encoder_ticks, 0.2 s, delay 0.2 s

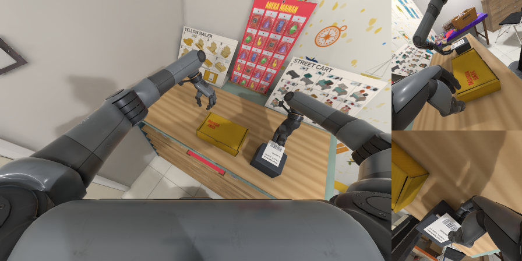R joints 37 63 -53 67 102 -106 35, 400 -402 88, -88 45 -17, 14 -9 -99, 28, tips 17 24 123, 26 69 124, 6 69 124, -15 69 121. L joints 70 11 -51 44 96 -84 -72, 604 -45 141, -10 4 -99, 36 93 1, 29, tips 17 -24 124, 26 -69 125, 6 -69 125, -15 -70 121. Torso joints 764. Base. Head 0 58. Camera 119 0 665, 53 0 -85, 0 -100 0
2474,2768,1446,2812,3210,844,2442,28,17,24,123,26,69,124,6,69,124,-15,69,121,2842,2179,1472,2544,3140,1093,1224,29,17,-24,124,26,-69,125,6,-69,125,-15,-70,121,764,0,0,2048,2049,2708

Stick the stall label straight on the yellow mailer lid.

2474,2768,1446,2811,3209,844,2441,15,17,31,123,25,62,124,6,60,124,-14,59,121,2842,2178,1472,2543,3140,1093,1224,29,17,-24,124,26,-69,125,6,-70,125,-15,-70,121,764,0,0,2048,2049,2708
